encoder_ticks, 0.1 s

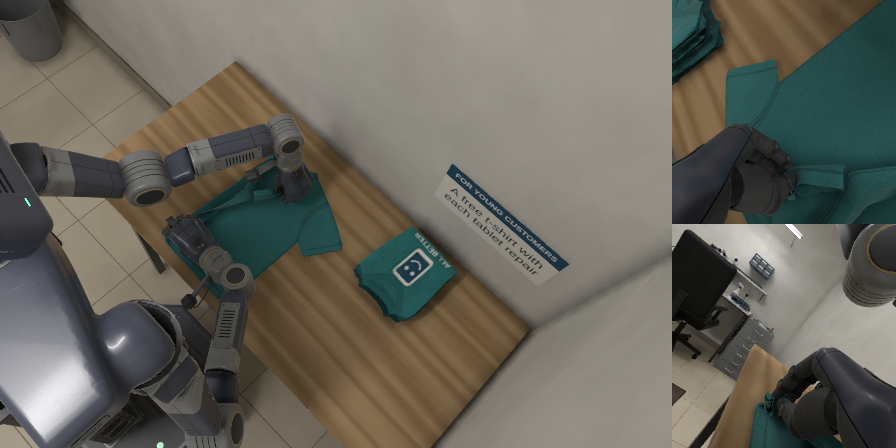R joints 84 23 -124 91 99 -50 -93, 295 69 824, 1 61 -79, 0 79 61, 0, tips 14 50 120, 22 58 126, 4 59 126, -13 51 122, -28 52 109. L joints -24 56 -1 33 9 -86 -66, 559 -12 827, 0 47 -88, -1 88 47, 0, tips 20 -49 120, 23 -60 127, 5 -47 122, -12 -49 122, -28 -51 109. Torso joints 612. Base. Camera 100 -472 2163, 34 20 -92, 69 -71 10
2998,2307,640,3083,3172,1482,992,0,14,50,120,22,58,126,4,59,126,-13,51,122,-28,52,109,1778,2684,2040,2429,2146,1074,1300,0,20,-49,120,23,-60,127,5,-47,122,-12,-49,122,-28,-51,109,612,0,0,2048

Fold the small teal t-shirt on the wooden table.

2999,2308,640,3084,3173,1481,994,0,20,75,104,19,34,115,4,46,120,-13,51,122,-27,52,109,1779,2681,2041,2433,2149,1075,1292,1,20,-73,107,19,-36,117,5,-45,120,-12,-49,122,-28,-51,109,612,0,0,2048
